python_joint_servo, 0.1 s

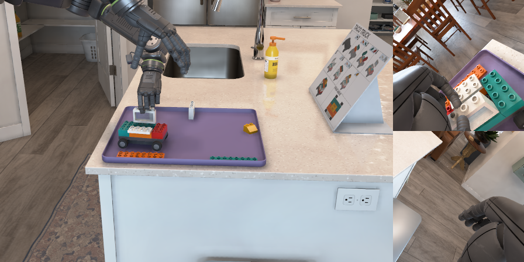R joints 120 29 -118 101 -103 61 -103, 576 -82 339, 0 0 -100, 100 0 0, 81, tips 13 -10 103, 18 89 104, 3 90 105, -11 90 102, -24 88 86. L joints 58 67 -82 92 115 -57 -80, 444 291 92, -1 0 -100, -4 100 1, 5, tips 15 -26 90, 16 -50 92, 6 -38 52, -8 -35 47, -18 -35 43. Torso joints 908. Base. Camera 779 -954 588, -14 91 -40, 99 15 1
right.servo_j([2.096, 0.499, -2.054, 1.762, -1.803, 1.068, -1.794])
right.gripper.move(0.081)
right.move_thumb(0.013, -0.010, 0.103)
right.move_index(0.018, 0.089, 0.104)
right.move_middle(0.003, 0.090, 0.105)
right.move_ring(-0.011, 0.090, 0.102)
right.move_little(-0.024, 0.088, 0.086)
left.servo_j([1.013, 1.168, -1.427, 1.602, 2.015, -0.989, -1.390])
left.gripper.move(0.005)
left.move_thumb(0.015, -0.026, 0.090)
left.move_index(0.016, -0.050, 0.092)
left.move_middle(0.006, -0.038, 0.052)
left.move_ring(-0.008, -0.035, 0.047)
left.move_little(-0.018, -0.035, 0.043)
torso.move(0.908)
base.move(0.000, 0.000, 0.000)

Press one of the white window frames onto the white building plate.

left.servo_j([1.005, 1.163, -1.428, 1.592, 2.016, -0.984, -1.397])
left.gripper.move(0.000)
left.move_thumb(0.017, -0.035, 0.086)
left.move_index(0.017, -0.041, 0.087)
left.move_ring(-0.008, -0.036, 0.047)
